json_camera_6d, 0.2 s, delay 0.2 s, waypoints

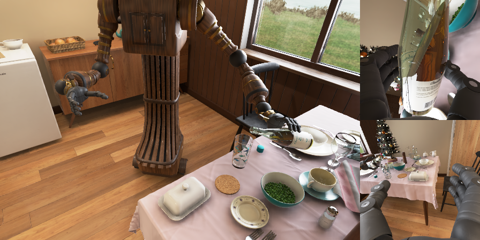R -366 -73 938, 77 35 -54, -64 42 -64, 110, tips 0 -65 145, 23 63 147, 0 63 147, -23 63 146. L 465 71 972, 16 54 -83, -33 82 47, 71, tips 0 48 144, 23 -40 146, 0 -40 146, -23 -40 146. Camera 715, 2 -84 -55
{"right": {"position": [-0.366, -0.073, 0.938], "rotation": [0.000, -0.838, -0.546, -0.644, 0.418, -0.641], "gripper": 0.110, "thumb": [0.000, -0.065, 0.145], "index": [0.023, 0.063, 0.147], "middle": [0.000, 0.063, 0.147], "ring": [-0.023, 0.063, 0.146]}, "left": {"position": [0.465, 0.071, 0.972], "rotation": [-0.931, -0.196, -0.308, -0.328, 0.819, 0.471], "gripper": 0.071, "thumb": [0.000, 0.048, 0.144], "index": [0.023, -0.040, 0.146], "middle": [0.000, -0.040, 0.146], "ring": [-0.023, -0.040, 0.146]}}

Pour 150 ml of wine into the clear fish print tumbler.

{"right": {"position": [-0.367, -0.074, 0.938], "rotation": [0.008, -0.837, -0.548, -0.637, 0.418, -0.648], "gripper": 0.111, "thumb": [0.000, -0.065, 0.145], "index": [0.023, 0.063, 0.146], "middle": [0.000, 0.063, 0.147], "ring": [-0.023, 0.063, 0.147]}, "left": {"position": [0.463, 0.074, 0.975], "rotation": [-0.932, -0.193, -0.307, -0.325, 0.820, 0.472], "gripper": 0.056, "thumb": [0.000, 0.010, 0.137], "index": [0.023, -0.024, 0.144], "middle": [0.000, -0.022, 0.144], "ring": [-0.023, -0.022, 0.143]}}
